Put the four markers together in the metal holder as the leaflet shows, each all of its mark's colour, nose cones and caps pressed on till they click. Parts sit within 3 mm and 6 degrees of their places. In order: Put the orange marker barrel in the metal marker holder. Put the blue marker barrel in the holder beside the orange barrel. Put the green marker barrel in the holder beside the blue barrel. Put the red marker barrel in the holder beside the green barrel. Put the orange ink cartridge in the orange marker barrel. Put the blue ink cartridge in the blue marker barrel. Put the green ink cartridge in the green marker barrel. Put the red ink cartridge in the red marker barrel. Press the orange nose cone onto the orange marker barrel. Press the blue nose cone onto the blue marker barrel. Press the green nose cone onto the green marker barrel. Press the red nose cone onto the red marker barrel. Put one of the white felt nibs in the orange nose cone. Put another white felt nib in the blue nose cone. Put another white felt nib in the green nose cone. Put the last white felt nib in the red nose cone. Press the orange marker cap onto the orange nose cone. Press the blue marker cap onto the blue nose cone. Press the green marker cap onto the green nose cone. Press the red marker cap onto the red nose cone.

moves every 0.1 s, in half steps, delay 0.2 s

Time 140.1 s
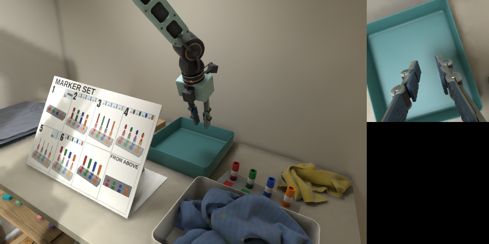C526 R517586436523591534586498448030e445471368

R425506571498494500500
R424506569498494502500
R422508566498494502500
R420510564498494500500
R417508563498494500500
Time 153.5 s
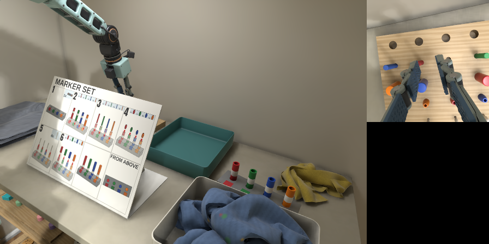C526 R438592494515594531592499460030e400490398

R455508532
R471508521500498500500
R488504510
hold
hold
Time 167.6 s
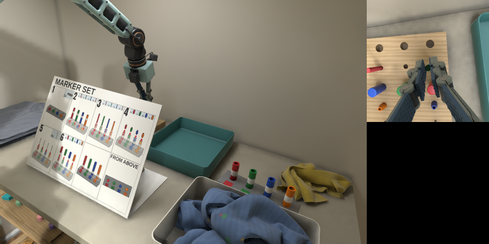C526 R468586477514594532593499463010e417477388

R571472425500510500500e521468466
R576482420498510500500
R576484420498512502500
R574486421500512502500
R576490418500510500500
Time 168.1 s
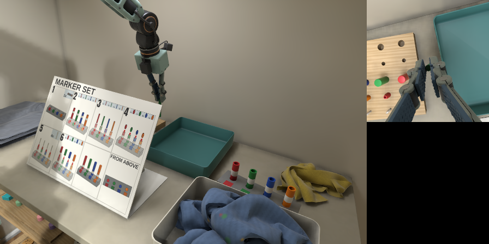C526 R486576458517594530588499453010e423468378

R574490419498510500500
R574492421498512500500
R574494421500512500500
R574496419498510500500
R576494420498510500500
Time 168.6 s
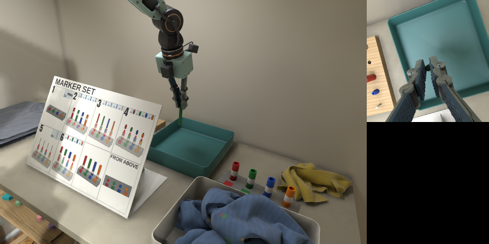C526 R506573435519594529583500444010e433464368

R576496420500510498500e531502479
R574498421500512498500
R574498421500512500500
R576498418500510500500
R576500418500510500500
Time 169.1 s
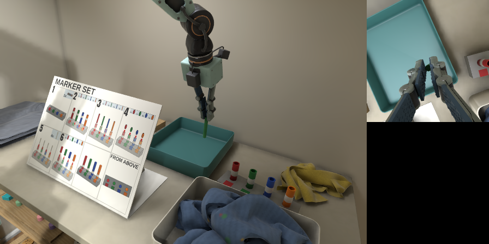C526 R527572413522594526577500436010e442464361

R574500419500512500500
R574502421500512498500
R565504430500510498500
R555504442500510500500
R541506457
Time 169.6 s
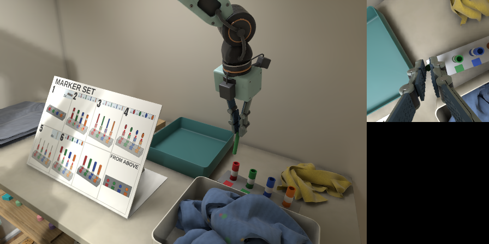C526 R547572391525594524570500429010e454469354

R526506471
R512504488
hold
hold
hold
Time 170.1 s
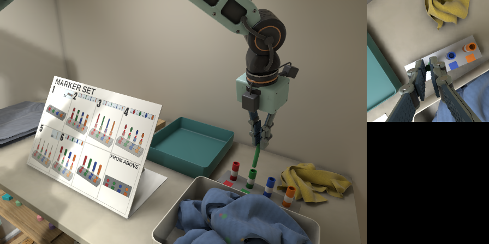C526 R555574382525594523567500426010e459472352

R498506500
R498516500500500498500
R500524500
R500530500
R502544500
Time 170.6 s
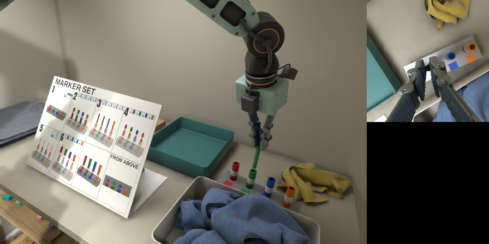C526 R555576382526594523567499426010e459472352

R500560500
R502564500e518528511
R502558500
R500534500
hold
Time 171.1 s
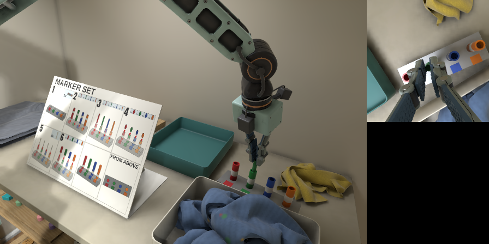C526 R555590382526594523567499426010e464479354

hold
hold
R500500502500500500520
hold
hold
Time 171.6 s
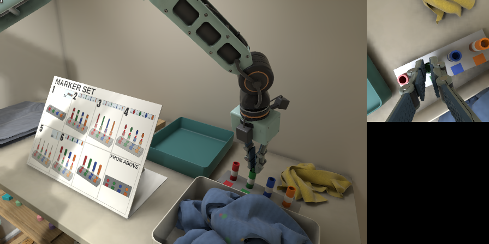C526 R555593382526594523567499426010e464479354

hold
hold
hold
R500498500
R500490500
R497480505
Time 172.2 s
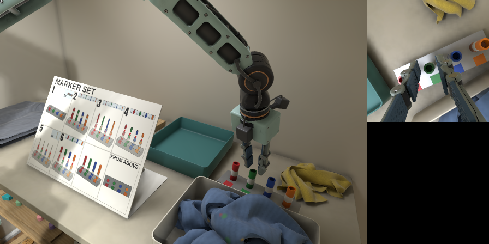C526 R555593382526594523567499426030e464479354

R482474525500496500500
R466476550500494500500
R451484571500492500500
R443490585500492500500
R438494590500492500500
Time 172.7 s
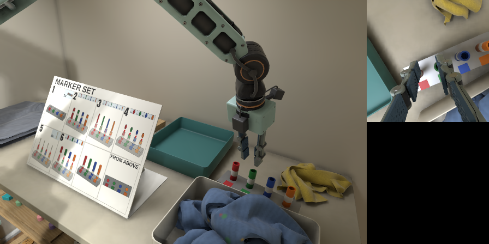C526 R551588388525594524569499428030e460476355

R438496590500492500500
R436498588500492500500
R434500588500490502500
R431502585500490502500
R428504581500492500500e456502540
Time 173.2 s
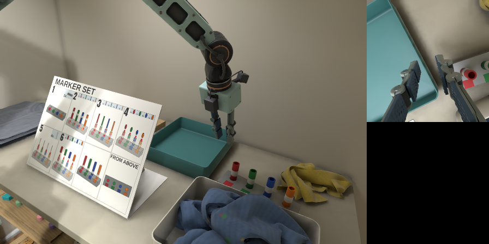C526 R533586414524594526575499434030e448473367

R424504580500492500500
R422504578500492500500
R421504574500492500500
R419504572500490500500
R417504573500490500500
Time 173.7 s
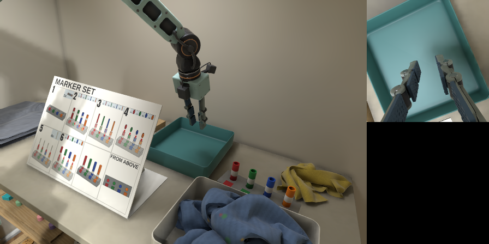C526 R513587436521594527580499440030e436473376

R419506570500492500500
R416506569500492500500
R414506567500492500500
R414506567500490500500
R416506567500490500500e452516528
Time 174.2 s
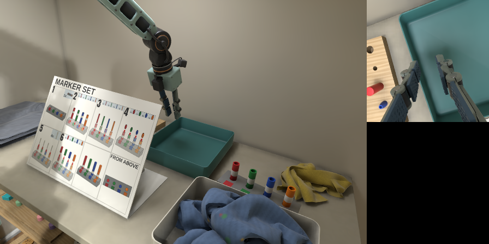C526 R493588454520594529584499446030e426474382

R416506567500492502500e452518528
R412508566500492502500
R415510563500492500500
R414508565502492500500
R414510565500492500500
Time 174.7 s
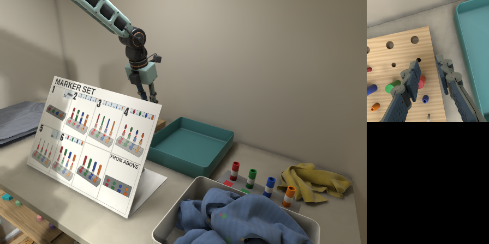C526 R467590474516594530589499454030e411480392

R416510565500490500500
R423510560502490500500
R435510549502492500500
R455510534
R471508521
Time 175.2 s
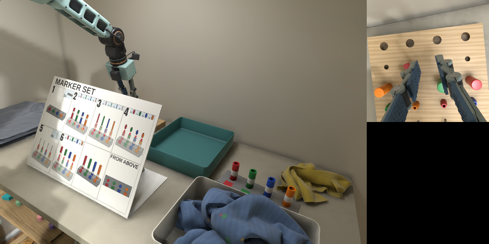C526 R444593491514594531592499461030e401489398

R488502510
hold
hold
R500502500
hold
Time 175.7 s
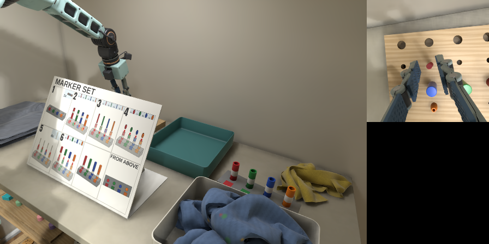C526 R439594495514594532593499462030e400491399

hold
R500514502
R500526502
R500526502
R500516502
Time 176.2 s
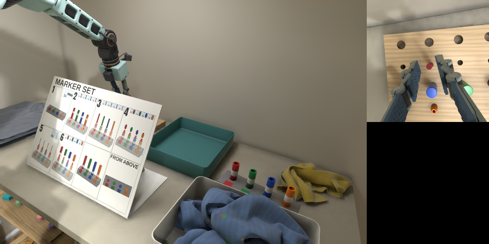C526 R439597496514594532593499462030e400493400

R502508500
hold
R500500498
hold
R500500500500498500477
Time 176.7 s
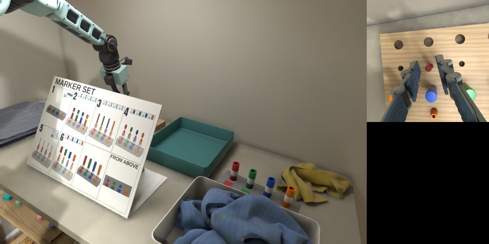C526 R439599496514594532593499462030e400494400

hold
hold
hold
hold
hold
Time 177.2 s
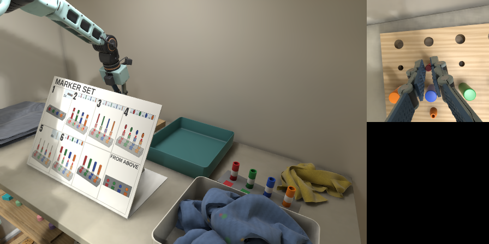C526 R439599496514594532593499463010e401494400

R500498500
R500486500
R500468500
R500444498e490476489
R503428495500502500500
R524432474500504500500
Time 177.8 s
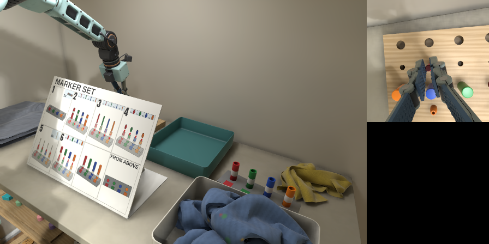C526 R439593496514594532593499463010e400491398

R551446451500508500500
R568462434498510500500
R571474429498508500500
R575482427500508500500
R575486427500510500500
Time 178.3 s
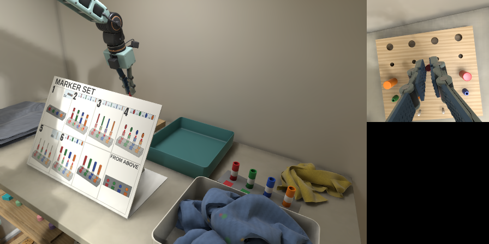C526 R452579482516594531590499457010e403477390

R573486427498510500500
R575486427498508500500
R577488424498508500500
R577490424500510500500e528478471
R575490427500510500500
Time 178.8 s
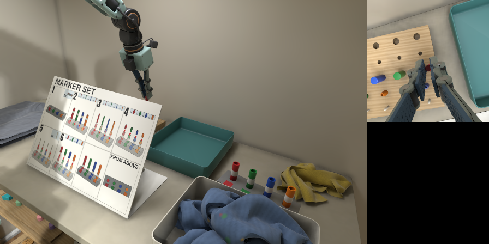C526 R473575462518594530587499450010e412467380

R575490425498510500500
R575492427498510500500
R575494427500508500500
R577492424500508500500
R577492424500510500500
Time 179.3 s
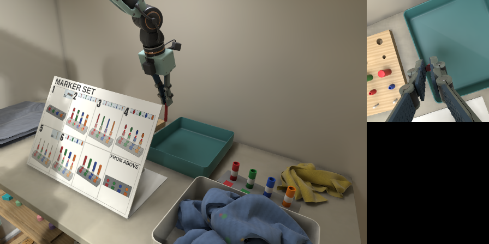C526 R493573441521594528582499442010e421462372

R575494425498510498500
R575496427498510498500
R577496426500510500500
R577496424500508500500e537502480
R577496424500508500500e537504482
